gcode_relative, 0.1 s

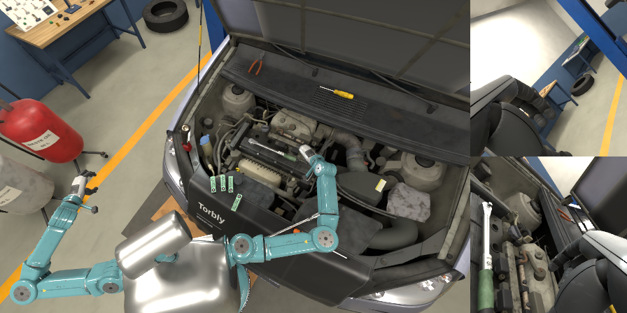R 495 -636 985, 36 -14 -92, 92 23 32, 50, tips 15 2 124, 15 91 126, 6 43 74. L 500 360 1119, 50 0 -87, -87 0 -50, 46, tips 15 -16 124, 21 -77 125, 4 -77 125. Base. Camera 4 -256 2006, 48 -3 -88, -19 -98 -7

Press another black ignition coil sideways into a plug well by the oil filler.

T1 G91 G1 X-26.9 Y-10.3 Z5.9 A5.4 B0.2 C-3.8 S50.4
T2 G91 G1 X0.0 Y0.0 Z0.0 A0.0 B0.0 C0.0 S45.8
